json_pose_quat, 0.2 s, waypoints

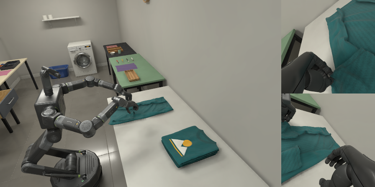R 669 -190 961, 15 9 -99, 85 49 17, 40, tips 15 20 124, 21 74 125, 4 75 125, -13 75 121, -28 76 109. L 716 160 835, 0 0 -100, -98 -20 0, 0, tips 14 -41 124, 22 -53 126, 5 -45 124, -12 -47 122, -28 -49 109. Base. Camera 447 -1376 1817, 22 84 -50, 95 -29 -7
{"right": {"position": [0.669, -0.190, 0.961], "rotation": [0.041, 0.497, 0.863, 0.075], "gripper": 0.040, "thumb": [0.015, 0.020, 0.124], "index": [0.021, 0.074, 0.125], "middle": [0.004, 0.075, 0.125], "ring": [-0.013, 0.075, 0.121], "little": [-0.028, 0.076, 0.109]}, "left": {"position": [0.716, 0.160, 0.835], "rotation": [0.000, -0.776, 0.631, -0.001], "gripper": 0.000, "thumb": [0.014, -0.041, 0.124], "index": [0.022, -0.053, 0.126], "middle": [0.005, -0.045, 0.124], "ring": [-0.012, -0.047, 0.122], "little": [-0.028, -0.049, 0.109]}, "base": [0.000, 0.000, 0.000]}

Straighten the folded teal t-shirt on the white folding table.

{"right": {"position": [0.668, -0.190, 0.961], "gripper": 0.039, "ring": [-0.012, 0.075, 0.122], "little": [-0.028, 0.077, 0.110]}, "left": {"position": [0.715, 0.149, 0.841], "rotation": [0.000, -0.756, 0.655, 0.000], "thumb": [0.017, -0.057, 0.117], "index": [0.020, -0.042, 0.122], "middle": [0.005, -0.042, 0.122], "ring": [-0.013, -0.047, 0.122]}}
